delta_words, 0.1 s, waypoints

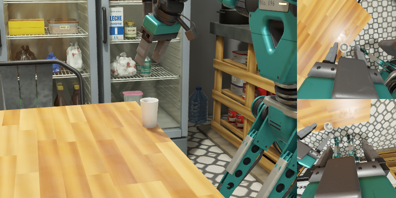R 12 107 1253, 0 100 0, -26 0 97, 94. L 0 187 1146, -33 88 34, 72 0 70, 53. Camera 1129, 0 25 97, 100 0 0

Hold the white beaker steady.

R right 0 L up 2 tipaway 0 open 40
